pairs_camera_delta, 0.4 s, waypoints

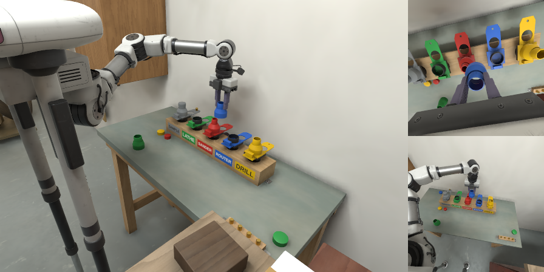R 74 -130 1046, -4 87 49, 70 37 -60, 33. Base. Camera 640, 3 -87 -49

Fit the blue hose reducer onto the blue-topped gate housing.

position x=+52 y=+64 z=-25 rotation rx=+0.0 ry=+0.2 rz=-0.3 grip=-12 | base forward=+0 left=+0 turn_left=+0.0
